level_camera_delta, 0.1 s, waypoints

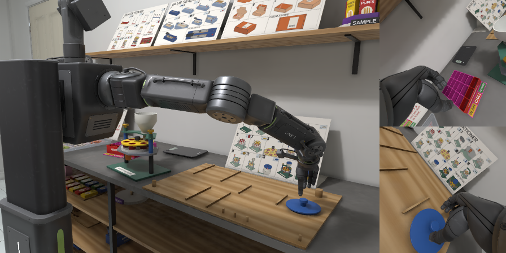R 366 344 863, -1 100 0, 41 0 91, 56, tips 13 5 105, 18 73 105, 3 74 105, -11 74 102, -23 76 91. L -445 89 1482, 0 100 0, -81 0 -59, 32, tips 12 -17 105, 20 -62 106, 5 -61 105, -8 -34 55, -18 -33 50. Base. Camera 420, 0 16 99, 100 -1 0

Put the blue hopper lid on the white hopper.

R509511494500500499501t500500500i500500500m500500500r500500500l500500500 L500500500500500500499t500500500i499500500m500500500r500500500l500500500 B500500500
